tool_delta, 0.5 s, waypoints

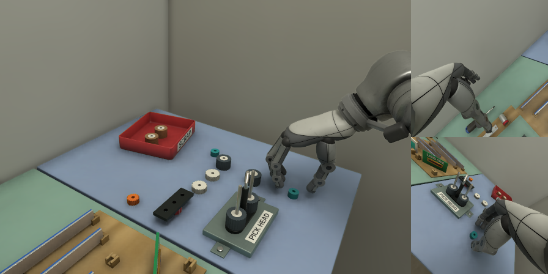R 184 338 468, -2 100 0, -94 -2 33, 39, tips 14 23 134, 25 78 136, 7 78 136, -11 78 131. L -327 119 156, 0 100 0, 74 0 -68, 104, tips 9 10 133, 25 -112 135, 6 -113 135, -11 -113 131. Base. Camera 1220, 3 48 88, 100 -5 0

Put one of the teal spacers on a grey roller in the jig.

R501500515500500500477t502512500i500486500m500487500r500488500 L500500500 B500500500
